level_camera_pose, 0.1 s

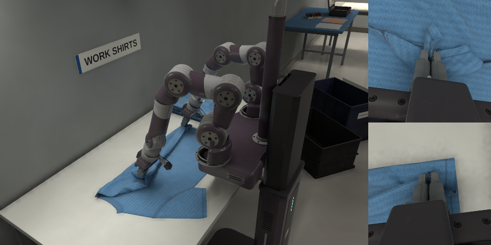R -32 857 1463, -37 90 24, 56 1 83, 7. L -212 840 1026, -36 90 24, 55 0 83, 7. Base. Camera 904, -2 50 86, 100 4 0
R492714616463590524556501583007 L447710507464590524555500583007 B500500500

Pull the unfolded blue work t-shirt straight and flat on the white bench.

R492714616463590524556501583004 L447709507464590524555500583007
